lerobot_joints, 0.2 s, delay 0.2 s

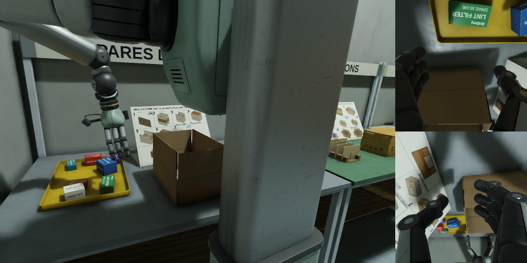R joints 102 54 -97 117 -79 11 -25, 473 -214 1095, 1 19 -98, -100 1 -1, 40, tips 0 -29 145, 23 28 147, 0 28 147, -23 28 147. L joints 103 54 -121 125 -61 -1 -30, 407 214 983, -2 -16 -99, 99 -14 0, 105, tips 0 62 145, 23 -60 147, 0 -60 147, -23 -60 147. Torso joints 844. Base. Camera -376 304 1247, 86 -45 -25, -45 -89 3
{"right_j1.pos": 101.7, "right_j2.pos": 54.3, "right_j3.pos": -96.9, "right_j4.pos": 117.4, "right_j5.pos": -79.0, "right_j6.pos": 11.3, "right_j7.pos": -25.0, "right_grip.pos": 32, "right_thumb_x.pos": 0.0, "right_thumb_y.pos": -29.4, "right_thumb_z.pos": 144.8, "right_index_x.pos": 23.0, "right_index_y.pos": 28.1, "right_index_z.pos": 146.9, "right_middle_x.pos": 0.0, "right_middle_y.pos": 28.1, "right_middle_z.pos": 146.6, "right_ring_x.pos": -23.0, "right_ring_y.pos": 28.3, "right_ring_z.pos": 146.8, "left_j1.pos": 103.1, "left_j2.pos": 53.7, "left_j3.pos": -121.2, "left_j4.pos": 125.4, "left_j5.pos": -60.5, "left_j6.pos": -0.9, "left_j7.pos": -29.9, "left_grip.pos": 83, "left_thumb_x.pos": 0.0, "left_thumb_y.pos": 62.1, "left_thumb_z.pos": 145.1, "left_index_x.pos": 23.0, "left_index_y.pos": -60.4, "left_index_z.pos": 146.9, "left_middle_x.pos": 0.0, "left_middle_y.pos": -60.4, "left_middle_z.pos": 146.9, "left_ring_x.pos": -23.0, "left_ring_y.pos": -60.3, "left_ring_z.pos": 147.0, "t1.pos": 844.5, "forward.pos": 0.0, "left.pos": 0.0, "turn_left.pos": 0.0}

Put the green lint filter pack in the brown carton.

{"right_j1.pos": 101.5, "right_j2.pos": 54.4, "right_j3.pos": -97.0, "right_j4.pos": 117.4, "right_j5.pos": -78.9, "right_j6.pos": 11.1, "right_j7.pos": -25.0, "right_grip.pos": 32, "right_thumb_x.pos": 0.0, "right_thumb_y.pos": -29.5, "right_thumb_z.pos": 144.8, "right_index_x.pos": 23.0, "right_index_y.pos": 28.2, "right_index_z.pos": 146.8, "right_middle_x.pos": 0.0, "right_middle_y.pos": 28.2, "right_middle_z.pos": 146.5, "right_ring_x.pos": -23.0, "right_ring_y.pos": 28.4, "right_ring_z.pos": 146.8, "left_j1.pos": 94.4, "left_j2.pos": 57.0, "left_j3.pos": -122.2, "left_j4.pos": 115.1, "left_j5.pos": -55.3, "left_j6.pos": -3.5, "left_j7.pos": -43.8, "left_grip.pos": 84, "left_thumb_x.pos": 0.0, "left_thumb_y.pos": 62.6, "left_thumb_z.pos": 144.9, "left_index_x.pos": 23.0, "left_index_y.pos": -60.4, "left_index_z.pos": 146.8, "left_middle_x.pos": 0.0, "left_middle_y.pos": -60.4, "left_middle_z.pos": 146.8, "left_ring_x.pos": -23.0, "left_ring_y.pos": -60.8, "left_ring_z.pos": 146.9, "t1.pos": 846.0, "forward.pos": 0.1, "left.pos": 0.1, "turn_left.pos": 0.0}
